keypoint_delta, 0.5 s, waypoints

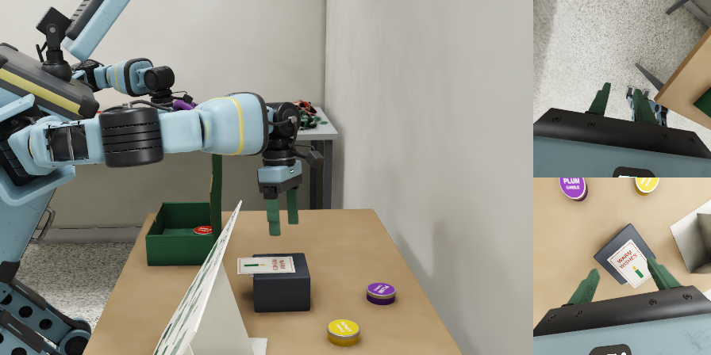R 31 423 1120, 6 99 -13, -42 -9 -90, 84. L -313 420 1820, 7 100 2, 30 0 -95, 40. Base. Camera 582, 0 28 96, 100 1 0

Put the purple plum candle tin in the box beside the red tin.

R648601504599461447562478468 L500500500500501500500501500
